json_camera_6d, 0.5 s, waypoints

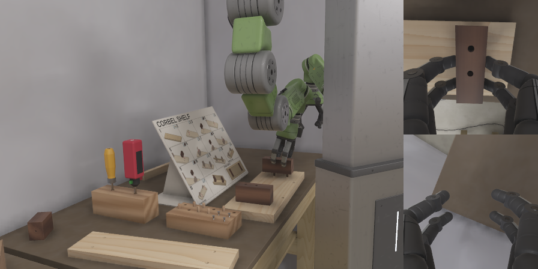R 462 -42 1625, 2 95 31, -100 5 -7, 58, tips 18 -37 147, 18 37 147, -18 37 147, -18 -37 146. L 282 96 1354, -17 95 25, 43 -16 89, 30, tips 19 23 142, 18 -24 143, -18 -24 143, -18 23 143. Base. Camera 420, -4 -98 -17
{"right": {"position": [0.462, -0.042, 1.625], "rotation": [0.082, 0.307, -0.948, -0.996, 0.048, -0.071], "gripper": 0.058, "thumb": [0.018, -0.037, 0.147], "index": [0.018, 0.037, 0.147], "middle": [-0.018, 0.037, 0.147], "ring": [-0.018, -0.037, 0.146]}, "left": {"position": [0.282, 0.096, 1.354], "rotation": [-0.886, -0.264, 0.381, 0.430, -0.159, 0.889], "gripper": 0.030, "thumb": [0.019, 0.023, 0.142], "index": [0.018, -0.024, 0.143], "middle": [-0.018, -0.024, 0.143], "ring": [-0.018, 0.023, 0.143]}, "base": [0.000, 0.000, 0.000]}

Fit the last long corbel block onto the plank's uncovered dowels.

{"right": {"position": [0.462, -0.042, 1.625], "rotation": [0.083, 0.307, -0.948, -0.996, 0.050, -0.071], "gripper": 0.057, "thumb": [0.018, -0.036, 0.147], "index": [0.018, 0.036, 0.146], "middle": [-0.018, 0.037, 0.146], "ring": [-0.018, -0.036, 0.147]}, "left": {"position": [0.282, 0.101, 1.355], "rotation": [-0.886, -0.264, 0.381, 0.430, -0.159, 0.889], "gripper": 0.015, "thumb": [0.018, -0.026, 0.107], "index": [0.019, 0.038, 0.085], "middle": [-0.018, 0.039, 0.087], "ring": [-0.017, -0.039, 0.085]}, "base": [0.000, 0.000, 0.000]}
